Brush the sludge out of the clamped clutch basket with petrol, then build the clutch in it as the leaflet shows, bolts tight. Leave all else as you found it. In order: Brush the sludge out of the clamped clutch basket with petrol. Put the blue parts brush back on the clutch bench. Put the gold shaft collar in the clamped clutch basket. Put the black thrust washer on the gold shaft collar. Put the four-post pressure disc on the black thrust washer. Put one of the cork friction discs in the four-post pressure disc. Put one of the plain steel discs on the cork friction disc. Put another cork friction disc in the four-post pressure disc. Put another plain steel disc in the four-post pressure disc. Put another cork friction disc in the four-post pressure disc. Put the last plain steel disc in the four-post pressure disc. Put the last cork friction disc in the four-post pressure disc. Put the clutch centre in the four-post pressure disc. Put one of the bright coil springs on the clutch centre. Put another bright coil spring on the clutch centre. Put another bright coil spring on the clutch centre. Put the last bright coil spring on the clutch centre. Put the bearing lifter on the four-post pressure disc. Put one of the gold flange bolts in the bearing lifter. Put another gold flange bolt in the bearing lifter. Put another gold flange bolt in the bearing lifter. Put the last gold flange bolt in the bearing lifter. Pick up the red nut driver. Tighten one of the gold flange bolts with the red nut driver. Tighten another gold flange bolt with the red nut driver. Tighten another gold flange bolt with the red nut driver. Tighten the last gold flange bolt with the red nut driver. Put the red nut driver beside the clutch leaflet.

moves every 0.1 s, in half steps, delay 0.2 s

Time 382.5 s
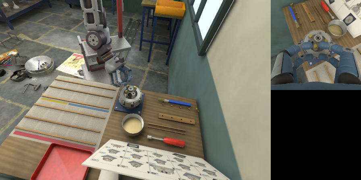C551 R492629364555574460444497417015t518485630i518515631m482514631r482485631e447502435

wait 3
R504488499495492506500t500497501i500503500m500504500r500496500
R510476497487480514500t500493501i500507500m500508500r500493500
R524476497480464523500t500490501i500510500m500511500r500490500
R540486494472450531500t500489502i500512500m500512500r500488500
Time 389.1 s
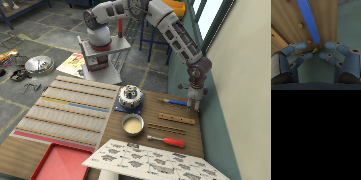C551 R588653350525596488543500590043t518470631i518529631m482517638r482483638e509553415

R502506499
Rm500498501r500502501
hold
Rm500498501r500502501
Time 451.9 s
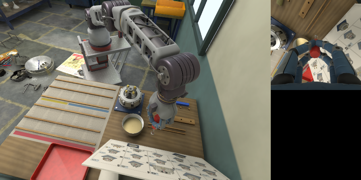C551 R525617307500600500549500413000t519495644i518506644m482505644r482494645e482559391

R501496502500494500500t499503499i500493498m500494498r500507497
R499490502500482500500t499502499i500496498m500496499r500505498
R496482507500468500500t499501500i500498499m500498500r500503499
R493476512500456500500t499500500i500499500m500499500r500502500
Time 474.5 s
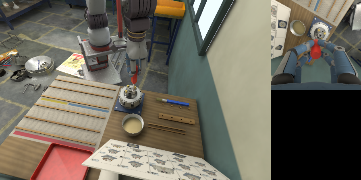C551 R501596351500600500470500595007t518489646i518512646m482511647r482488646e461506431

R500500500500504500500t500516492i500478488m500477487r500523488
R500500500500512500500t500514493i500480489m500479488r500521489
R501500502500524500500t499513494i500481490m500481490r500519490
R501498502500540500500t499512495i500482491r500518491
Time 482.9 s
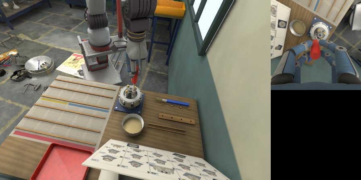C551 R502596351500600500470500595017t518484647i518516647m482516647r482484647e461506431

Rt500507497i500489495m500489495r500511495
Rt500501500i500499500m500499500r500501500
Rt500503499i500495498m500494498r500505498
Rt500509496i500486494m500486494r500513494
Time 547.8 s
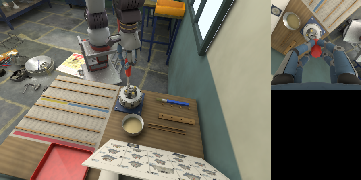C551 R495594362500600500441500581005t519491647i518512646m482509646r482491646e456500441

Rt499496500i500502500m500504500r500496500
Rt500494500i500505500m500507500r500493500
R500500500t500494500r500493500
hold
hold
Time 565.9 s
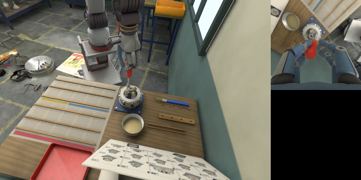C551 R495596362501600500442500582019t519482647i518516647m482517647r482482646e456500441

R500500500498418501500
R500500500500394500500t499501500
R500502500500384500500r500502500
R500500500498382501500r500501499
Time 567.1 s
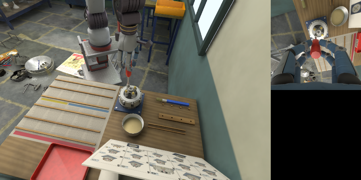C551 R495596362500600500472500404017t519483647i518516647m482517647r482483646e456500441

R500500500500380500500
R499500498500380500500
R500500500498382501500
R500500500498382501500
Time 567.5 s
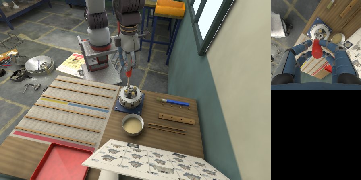C551 R495596362500600500557500418017t519483647i518516647m482517647r482483646e456500441

R500500500500380500500
R500500500500380500500
R500500500500382500500
R500500500498382501500
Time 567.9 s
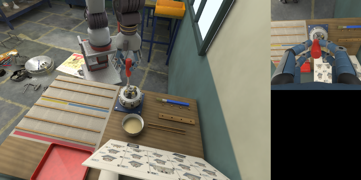C551 R495596362500600500600500493017t519483647i518516647m482517647r482483646e456500441

R500500500498382501500
R500500500500380500500
R500500500500380500500
R500500500498382501500
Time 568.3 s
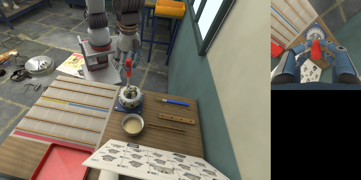C551 R495596362500600500569500572017t519483647i518516647m482517647r482483646e456500441

R500500500498382501500
R500500500500396500500
R500500500500440500500
R500500500500480500500
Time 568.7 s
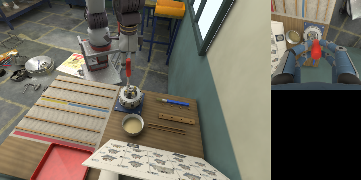C551 R495596362500600500488500599017t519483647i518516647m482517647r482483646e456500441

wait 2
Rt500503500i500497500m500497500r500502500
Rt500505500i500495500m500495500r500505500
Rt500505500i500495500m500495500
Rt500504500i500495500m500495500r500505500
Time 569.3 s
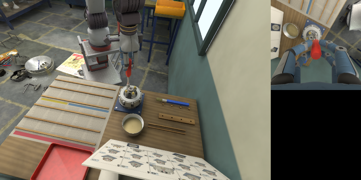C551 R495596362500600500472500596017t519483647i518516647m482517647r482483646e456501441

Rt500505498i500493497m500493497r500506497
Rt500501500i500499500m500499500r500501500
R500500500500502500500t500502499i500497499m500497499r500502499
R500500500500510500500t500505498i500492497m500492497r500508498
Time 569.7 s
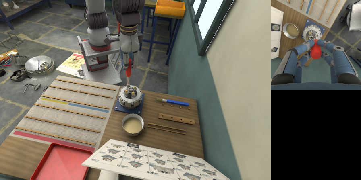C551 R495596362500600500472500596005t519490646i518510647m482510647r482489646e456501441

R500500500500520500500t500511495i500484493m500484493r500515493
R500500500500536500500t500511495i500484492m500484492r500516493
R500498500500558500500t499509496i500487494m500487494r500513494
R500498500500586500500t499506498i500491496m500491496r500510496
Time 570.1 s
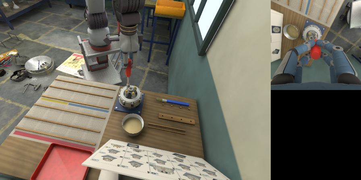C551 R495596362500600500479500598000t519492645i518506645m482507645r482492645e456501441

R500500500500606500500t499504499i500494498m500494498r500507498
R500500500502614499500t499502499i500496498m500496498r500505498
R500500500502616499500t499501499i500497499m500498499r500503499
R500500500502618499500t499500500i500499500m500499500r500502500
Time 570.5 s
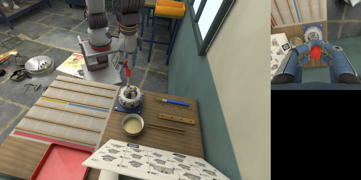C551 R495596362500600500538500593000t519493645i518506645m482506645r482493645e456500441

R500500500500618500500m500499500r500501500
R500500500500616500500i500501500m500500501
R500500500502616499500t500499500r500500499
R500500500502616499500m500501500r500499500
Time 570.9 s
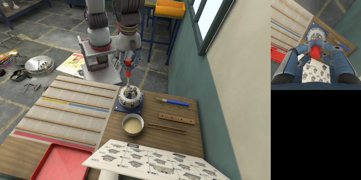C551 R495596362500600500591500541000t519492646i518507646m482507646r482493646e456500441

R500500500502618499500i500501500
R500500500500618500500
R500500500500616500500
R500500500502616499500t499501500i500498499m500498499r500502499
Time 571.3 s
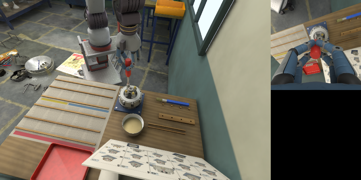C551 R495596362500600500585500447000t519492646i518507646m482507646r482492646e456500441

R500500500502618499500t499502500i500496499m500496499r500504499
R500500500500618500500
R500500500500616500500i500498499m500498499r500503499
R500500500502616499500t500501499i500499499m500499499r500502499
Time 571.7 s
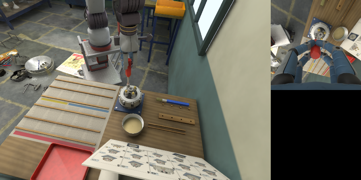C551 R495596362500600500513500401000t519492646i518507645m482507646r482492645e456501441

R500500500502616499500r500501500
R500500500500616500500t499500500i500500501m500499500
R500500500500618500500m500500501r500499500
R500500500500618500500t499499500
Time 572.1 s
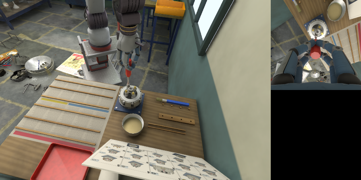C551 R495596362500600501433501426000t519492646i518507645m482508646r482492646e456501441

R500500500502616499500i500501500
R500500500502616499500
R500500500500618500500m500501500
R500500500500618500500
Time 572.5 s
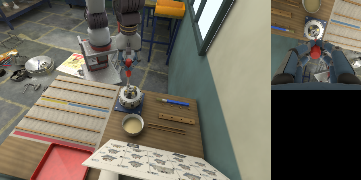C551 R495596362500600500400500504000t519491646i518507646m482508646r482491646e456500441

R500500500502602499500m500500499r500501500
R500500500502558499500t500503500i500497499m500497499r500502500
R500500500500520500500t500504499i500495498m500495498r500504499
Ri500494498
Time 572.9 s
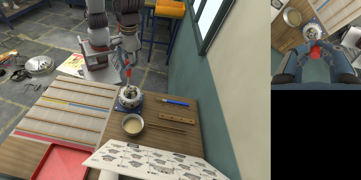C551 R495596362501600500430500571002t519491646i518508646m482508646r482491646e456500441

Rt499502499i500497499m500498499r500503499
Rt499501499i500498499r500502499
Rt499498500i500501500m500502500r500499500
Rt500494500i500506500m500506500r500494500
Rt500492501i500508501m500509501r500491501
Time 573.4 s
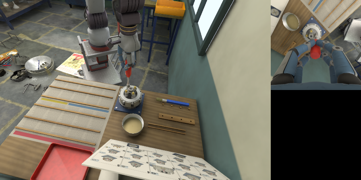C551 R495596362501600500443500582000t519492646i518508646m482507646r482492646e456500441

Rt499493501i500508501r500491501
Rt499495501r500493501
Rt499497500i500502500m500502500r500495500
Rt499498500
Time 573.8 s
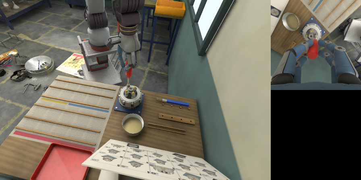C551 R495596362501600500443500582014t519485647i518515647m482515647r482486646e456500441

hold
hold
R500500500500494500500t500501500r500502500
R500500500500476500500t501502500
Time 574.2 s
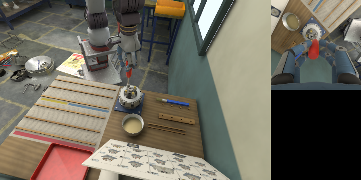C551 R495596362501600500443500582019t518482647i518516647m482516647r482481646e456500441

R500500500500452500500
R500500500498418501500
R500500500498392501500r500501500
R500500500498384501500
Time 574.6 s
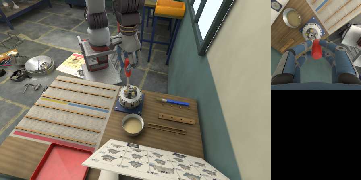C551 R495596362501600500433500574018t518483647i518516647m482516647r482482646e456500441

R500500500500382500500
R500500500500380500500
R500500500498380501500
R500500500498382501500
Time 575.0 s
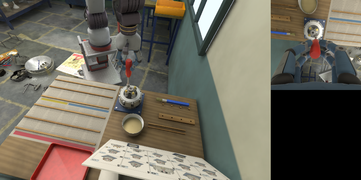C551 R495596362500600500400500494017t519484647i518516647m482516647r482483646e456500441

R500500500500382500500
R500500500500380500500
R500500500498380501500
R500500500498382501500
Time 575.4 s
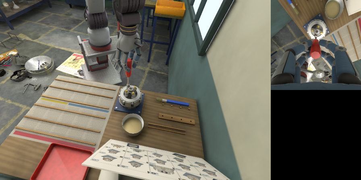C551 R495597362500600500442500418017t519484647i518516647m482516647r482483646e456501441

R500500500500382500500
R500500500500382500500
R500500500500380500500
R500500500498380501500
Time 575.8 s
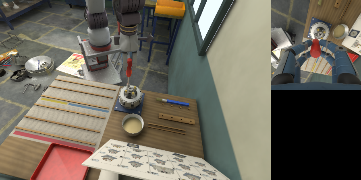C551 R495596362500600500516500401017t519484647i518516647m482516647r482483646e456500441

R500500500498382501500
R500500500500382500500
R500500500500380500500
R500500500498380501500
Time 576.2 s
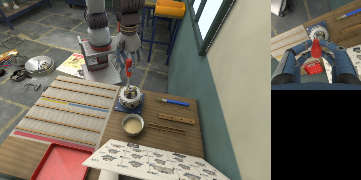C551 R495596362500600500592500460017t519484647i518516647m482516647r482483646e456500441

R500500500498380501500
R500500500500382500500
R500500500500382500500
R500500500498380501500
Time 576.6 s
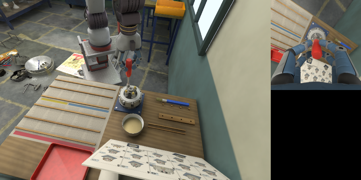C551 R495596362500600500588500547017t519484647i518516647m482516647r482483646e456500441

R500500500498396501500
R500500500500440500500
R500500500500480500500
hold
